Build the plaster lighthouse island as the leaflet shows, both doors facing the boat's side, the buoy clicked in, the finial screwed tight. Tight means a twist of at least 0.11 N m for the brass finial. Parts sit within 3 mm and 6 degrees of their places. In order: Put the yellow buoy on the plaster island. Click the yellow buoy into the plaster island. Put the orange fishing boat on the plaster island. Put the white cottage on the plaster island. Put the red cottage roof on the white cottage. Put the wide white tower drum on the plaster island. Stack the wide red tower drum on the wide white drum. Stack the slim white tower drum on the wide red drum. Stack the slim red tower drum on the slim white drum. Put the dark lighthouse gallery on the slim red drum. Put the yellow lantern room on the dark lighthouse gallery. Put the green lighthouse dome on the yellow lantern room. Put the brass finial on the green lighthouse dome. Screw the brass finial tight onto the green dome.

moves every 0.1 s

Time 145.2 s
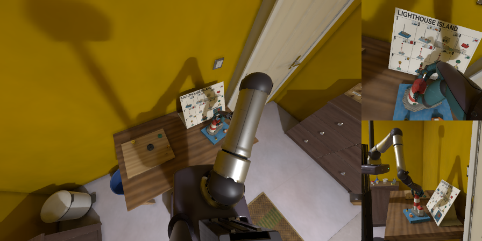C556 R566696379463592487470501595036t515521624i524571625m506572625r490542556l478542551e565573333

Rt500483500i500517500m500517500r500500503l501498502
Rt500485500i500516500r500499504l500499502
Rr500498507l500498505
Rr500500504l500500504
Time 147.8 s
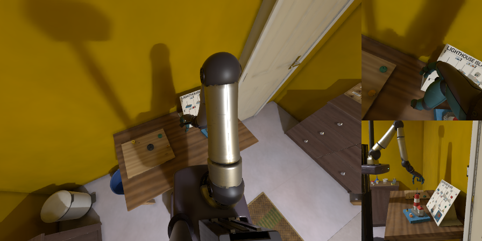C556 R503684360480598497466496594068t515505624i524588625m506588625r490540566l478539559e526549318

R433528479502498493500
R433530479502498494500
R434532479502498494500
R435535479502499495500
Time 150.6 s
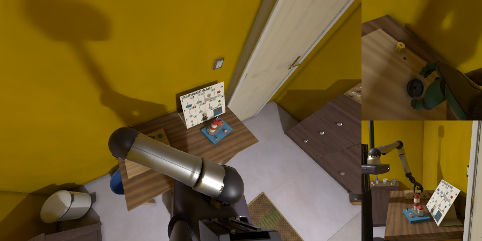C556 R441725340500600500460500592068t515505624i524588625m506588625r490540566l478539559e458590287

R502516499
R501515499
R501510499
hold
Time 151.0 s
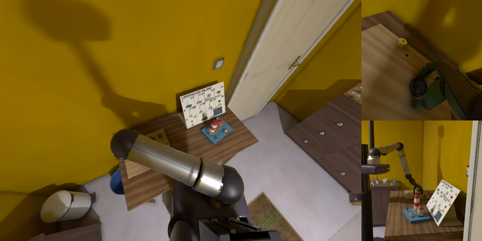C556 R441729340500600500460500592068t515505624i524588625m506588625r490540566l478539559e458594288

hold
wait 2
Rt500505500i500494500m500495500
hold
Rt500505500i500494500m500495500
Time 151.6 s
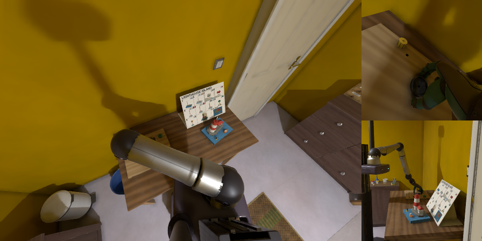C556 R441730340500600500460500592061t515508624i524583625m506584625r490540566l478539559e457595288

Rt500504500i500494500m500495500
Rt500504500m500495500
Rt500504500i500495500m500495500
Rt500504500i500495500m500495500
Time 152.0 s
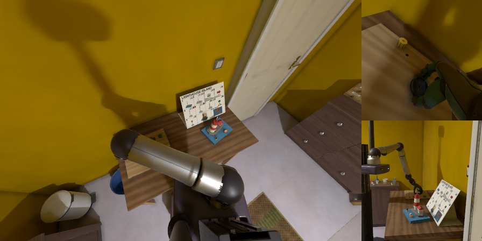C556 R441730340500600500460500592052t515512624i524578625m506579625r490540566l478539559e457595288

Rt500499500i500501500m500495500
Ri500501500m500498500
Rt500506500i499498500
Rt501513499i499494500m500497499r500500497l501501498
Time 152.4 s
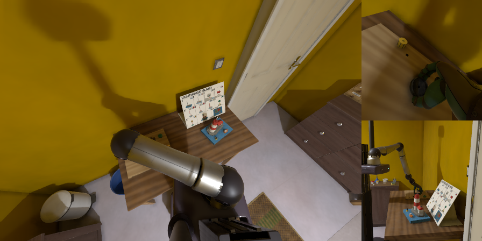C556 R441730340500600500460500592049t515512625i524577625m506576625r490540566l478539559e457595288

Rt501517498i499492499m500494498
R502497499r500500497l501501497
R504488500t501516498i499491499m500492498r500500497
R509476501r500500497l500500498
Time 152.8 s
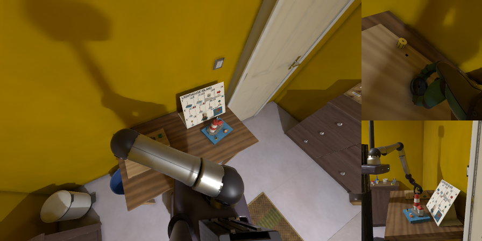C556 R441728340500600500460500592047t515514624i524576625m506576625r490540562l479540556e458594288

R521464505t500515498r500500497l500500498
R534456508501501501500
R546454512r500501497l500501498
R553455514500502501500
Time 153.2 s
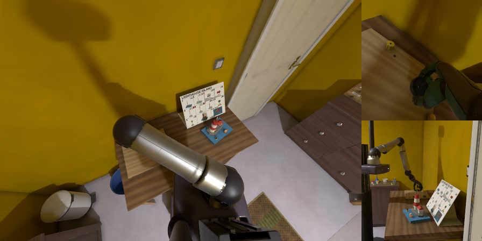C556 R451715344500600501461499592047t515514624i524576626m507576625r490541559l479541553e464581293

R558457515
R560460515500502500500t501516498r499501498l500501498
R562462516
R562463516
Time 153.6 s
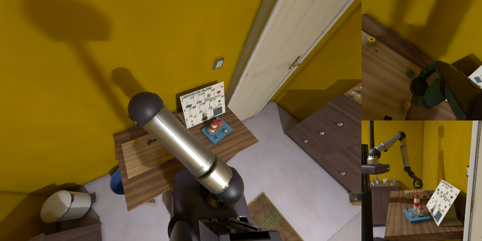C556 R470703349500600501463499593047t515514624i524576626m507576625r490542556l478542551e477568302

R563465517500501501500r500502499
R563466517500502501500e554467519
R564468517
R564469517
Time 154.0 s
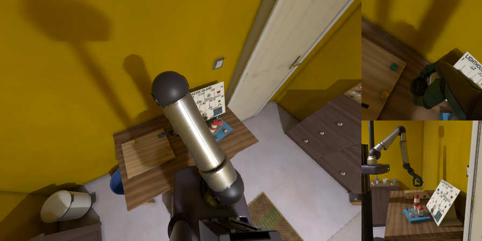C556 R489692355499600501464499593047t515514624i524576626m507576625r490543556l478542551e494557310

R566470517500502500500
R566471518
R567473519
R567474519500501500500
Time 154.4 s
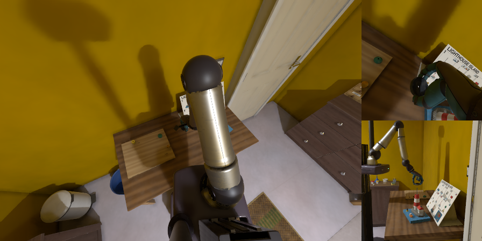C556 R509683361499600501465499594047t515514624i524576626m507576625r490543556l478542551e513548313

R568476519500502500500
R568477519e559486495
R569479520500502499500
R569481520
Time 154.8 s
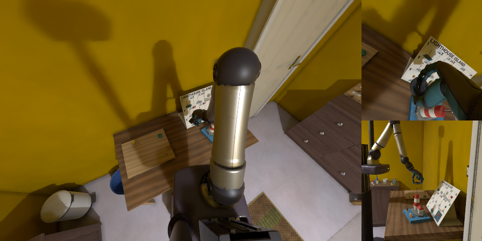C556 R529677368499600501467499594047t515514624i524576626m507576625r490543556l478542551e532544312

R570484520
R570486520499502499500
R570490520
R568494519
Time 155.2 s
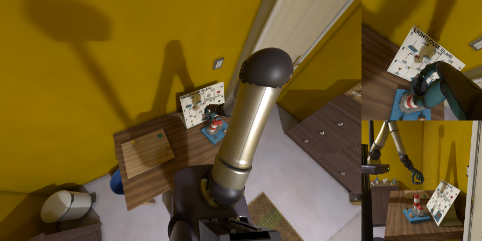C556 R551673375500600500469500595047t515514624i524576626m507576625r490543556l478542551e548543310

R560500516
R548503512500501500500
R531504507
R516502503
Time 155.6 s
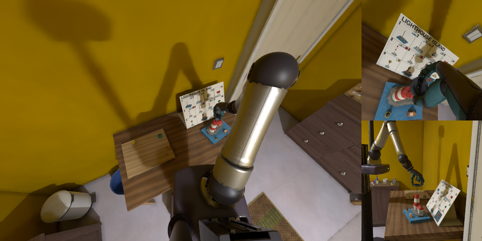C556 R565673379500600500470500595047t515514624i524576626m507576625r490543556l478542551e555546313

R506500501500500499500t502516498
hold
hold
hold
R500500499
